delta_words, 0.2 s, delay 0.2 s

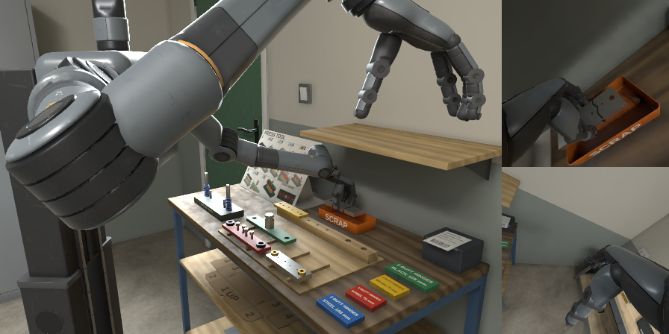R 199 62 484, 0 100 0, 100 0 -9, 96, tips 17 -13 122, 29 106 123, 6 107 125, -18 107 121. L 328 522 1333, 0 100 0, -87 0 -50, 42, tips 17 -18 124, 26 -76 125, 6 -76 125, -15 -76 121. Base. Camera 590, -1 27 96, 100 3 0

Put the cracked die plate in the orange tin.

R left 1 near 1 tipaway 0 L left 2 down 25 near 1 tipaway 0 close 15t502483497i500510499m500506499r500502500 B500500500
